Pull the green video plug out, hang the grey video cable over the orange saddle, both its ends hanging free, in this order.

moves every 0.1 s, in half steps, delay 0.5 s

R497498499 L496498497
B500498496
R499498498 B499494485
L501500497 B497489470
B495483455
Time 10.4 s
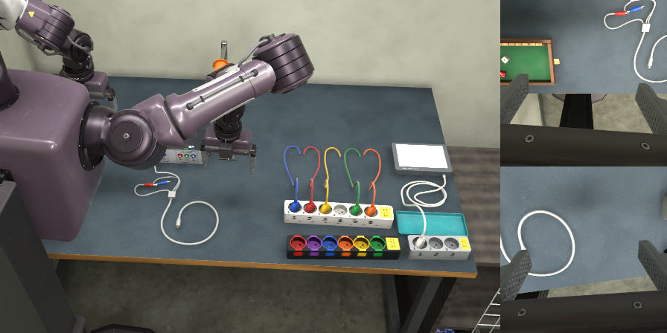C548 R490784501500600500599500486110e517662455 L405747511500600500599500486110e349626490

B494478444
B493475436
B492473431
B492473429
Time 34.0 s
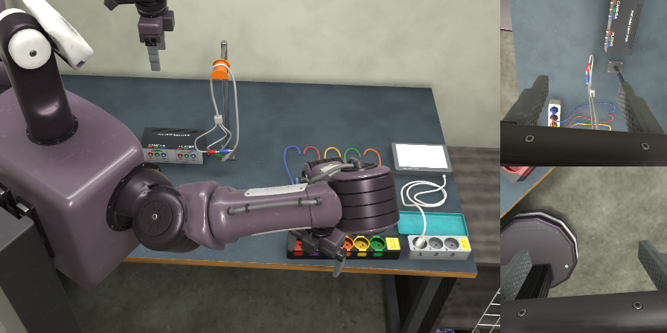C548 R540784430500600500581500441110e543662376 L450711524500600501505499600070e376632503

done
